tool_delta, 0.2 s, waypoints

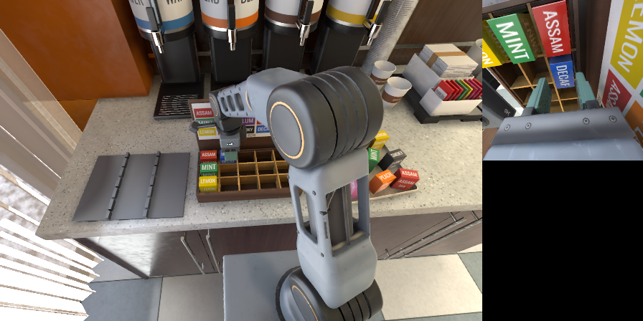R -32 552 456, 1 100 1, -8 -1 100, 43. Base. Head -4 53. Camera 645, 0 80 60, 100 0 0

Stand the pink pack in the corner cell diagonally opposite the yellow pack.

R458486481500500482500 B500500500
